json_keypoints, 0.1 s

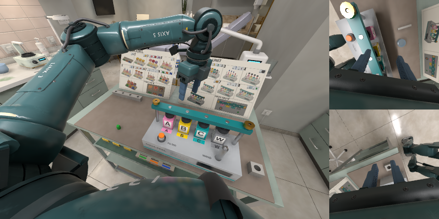R 350 -353 225, 0 0 -100, -98 18 0, 31. L 465 69 236, 3 6 -100, 87 -49 0, 64. Base. Camera 107 30 476, 68 26 -68, 36 -93 0
{"right": {"points": [349.8, -352.7, 345.2, 375.0, -357.5, 225.3, 324.9, -348.3, 225.2]}, "left": {"points": [461.8, 62.1, 356.1, 501.9, 48.6, 236.2, 428.7, 89.8, 236.5]}, "base": [0.0, 0.0, 0.000]}

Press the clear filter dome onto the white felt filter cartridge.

{"right": {"points": [349.7, -352.8, 345.3, 375.0, -357.5, 225.4, 324.8, -348.3, 225.3]}, "left": {"points": [508.1, 43.3, 323.2, 548.9, 30.3, 203.5, 473.0, 66.3, 203.2]}}
